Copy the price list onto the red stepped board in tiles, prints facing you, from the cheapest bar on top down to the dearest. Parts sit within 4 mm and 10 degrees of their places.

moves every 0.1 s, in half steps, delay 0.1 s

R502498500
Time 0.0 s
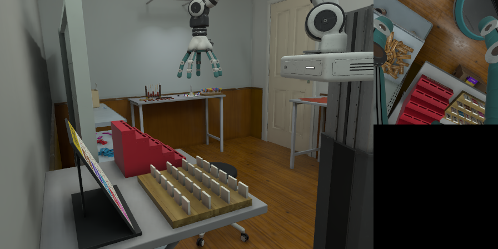C513 R512513538500600500507500400158t500410647i585472647m553573647r447573647l415472647e587389508

R508498487500502500500
R515498466500504500500
R524498439500506500500
R532498413500510500500
R538498400500512500500
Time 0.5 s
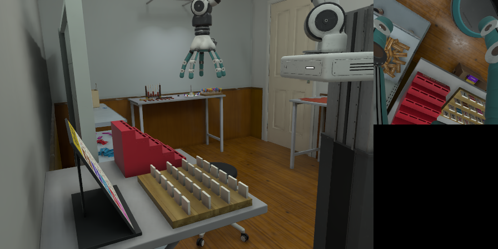C513 R516513525500600500502500400158t500410647i585472647m553573647r447573647l415472647e593387504

R540498396500512500500
R538500398498512500500
R538500400498512500500
R538498400498512500500
R538498398498512500500
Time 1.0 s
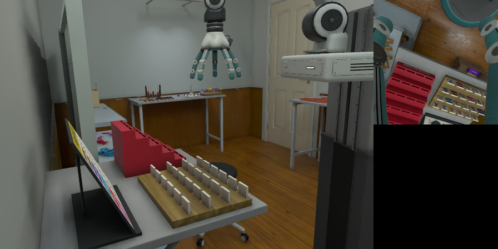C513 R525513500500600501492501400158t500410647i585472647m553573647r447573647l415472647e601385498

R538500398498512500500
R538498398498512500500
R538498398498512500500
R536498400498512500500
R532500413498510500500
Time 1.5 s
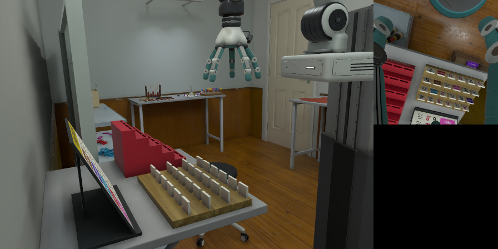C513 R535513472500600501480501402158t500410647i585472647m553573647r447573647l415472647e608384495

R525500433496508499500
R516498460
R506498487
hold
hold
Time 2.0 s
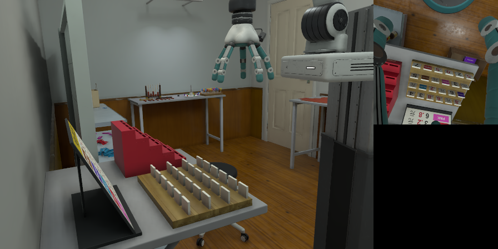C513 R539513459500600500476500403158t500410647i585472647m553573647r447573647l415472647e609384493

R500500502500500500500
hold
Rt500502500i498501500m499498500r501498500l502501500
R496502501500502500500t500505500i495502500m497496500r503496500l505502500
R490508501500506500500t500508500i492503500m495493500r505493500l508503500
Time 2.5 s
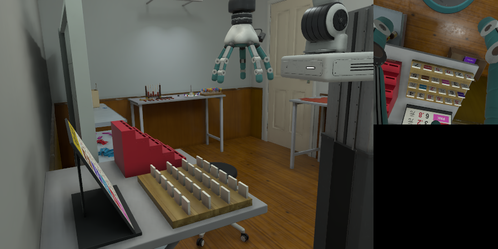C513 R539514459500600500475500403158t500413647i583473647m551570647r449570647l417473647e608384493

R480516497500510500500t500510500i491503500m494492500r506492500l509503500
R473524494500512500500t500510500i490503500m494492500r506492500l510503500
R465532493500514500500t500507500i490503500m494492500r506492500l510503500
R457538492500518500500t500505500i490503500m494492500r506492500l510503500
R455540492500520500500t500505500i490503500m494491500r506491500l510503500
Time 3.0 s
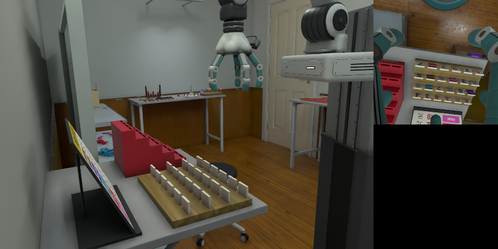C513 R530521457501600500463501407128t500426647i568478647m542558647r458558647l432478647e595387487

R455542492498522502500t500506500i490503500m494491500r506491500l510503500
R455542492498522502500t500507500i490503500m494491500r506491500l510503500
R455540492500520502500t500508500i489503500m493491500r507491500l511503500
R455540490500520502500t500509500i489504500m493491500r507491500l511504500
R455540490500520502500t500509500i489504500m493491500r507491500l511504500
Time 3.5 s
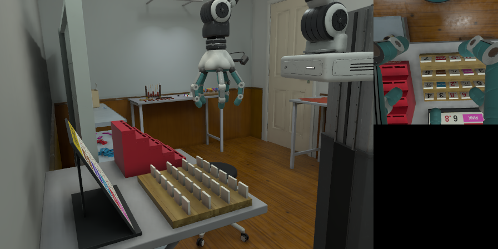C513 R517533454500600500446500416099t500438647i552483647m532544647r468544647l448483647e579393481

R455540492500520500500t500509500i489504500m493491500r507491500l511504500
R455540492500520500500t500508500i489503500m493491500r507491500l511504500
R455540490500522502500t500509500i489503500m493490500r507490500l511504500
R455540490500522502500t500510500i489504500m493490500r507490500l511503500
R455540492500520502500t500511500i494502500m497495500r503495500l506502500
